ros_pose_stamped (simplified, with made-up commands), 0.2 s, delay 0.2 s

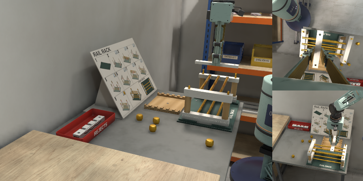R 512 -181 1025, 2 1 -100, 93 36 2, 27. Base. Camera 1700 452 1316, -69 -65 -32, -69 72 3
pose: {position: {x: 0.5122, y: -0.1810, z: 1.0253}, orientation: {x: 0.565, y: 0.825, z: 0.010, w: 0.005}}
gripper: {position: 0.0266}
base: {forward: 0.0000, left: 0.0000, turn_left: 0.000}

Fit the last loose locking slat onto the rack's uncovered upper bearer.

pose: {position: {x: 0.4296, y: -0.2061, z: 0.9955}, orientation: {x: 0.565, y: 0.825, z: -0.001, w: -0.002}}
gripper: {position: 0.0149}
base: {forward: 0.0000, left: 0.0002, turn_left: 0.000}
